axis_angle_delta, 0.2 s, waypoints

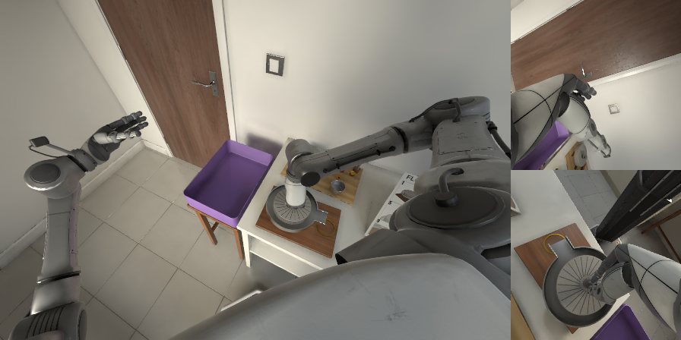R 406 -318 156, 39 -20 -90, -81 38 -43, 0, tips 17 39 133, 18 61 135, 7 47 70, -11 45 62. L 676 96 445, 0 -99 17, -96 5 29, 104, tips 9 10 133, 25 -112 135, 7 -113 135, -11 -113 131. Camera 124 -31 813, 56 -25 -79, -41 -91 0

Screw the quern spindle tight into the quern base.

right position: 0.2 -0.1 0.0; rotation: 0.01 -0.02 -1.00 28.0; thumb: 0.4 3.2 -1.6; index: 0.5 -3.1 -1.7; middle: 0.0 0.1 -0.2; ring: 0.0 0.1 -0.2
left position: 0.0 0.0 0.0
